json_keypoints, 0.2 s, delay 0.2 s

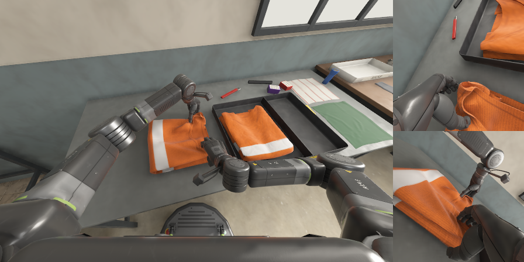R 358 -46 39, 26 9 -96, 91 30 28, 70, tips 15 5 124, 21 89 125, 4 89 125, -12 90 122, -28 90 109. L 583 17 39, -26 10 -96, -89 36 28, 70, tips 15 -4 124, 21 -89 125, 4 -89 125, -13 -90 122, -28 -91 108. Base. Head 0 50. Camera 94 -1 562, 60 0 -80, 0 -100 0
{"right": {"points": [326.4, -56.3, 153.9, 317.3, -59.3, 26.1, 399.0, -32.4, 51.1], "thumb": [14.9, 4.6, 124.1], "index": [20.8, 88.8, 125.3], "middle": [4.0, 89.3, 125.2], "ring": [-12.4, 89.9, 121.6], "little": [-27.9, 90.3, 108.9]}, "left": {"points": [614.0, 4.7, 154.4, 542.5, 33.0, 51.9, 622.6, 0.9, 26.6], "thumb": [15.0, -4.2, 123.8], "index": [20.8, -89.2, 125.4], "middle": [4.0, -89.0, 125.4], "ring": [-12.9, -89.8, 121.9], "little": [-27.9, -91.2, 108.5]}, "base": [0.0, 0.0, 0.000], "head": [0.002, 0.874]}

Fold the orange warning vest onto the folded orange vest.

{"right": {"points": [327.9, -55.7, 146.7, 318.9, -58.7, 19.0, 400.4, -31.8, 43.9], "index": [20.8, 89.0, 125.3], "middle": [4.1, 89.7, 125.2], "ring": [-12.4, 90.0, 121.6], "little": [-27.7, 90.5, 108.9]}, "left": {"points": [612.5, 5.3, 149.4, 541.1, 33.6, 46.8, 621.1, 1.5, 21.6], "thumb": [15.0, -4.2, 124.8], "index": [20.8, -89.5, 125.4], "middle": [4.0, -89.2, 125.5], "ring": [-12.8, -90.0, 121.8], "little": [-27.3, -90.7, 109.1]}}
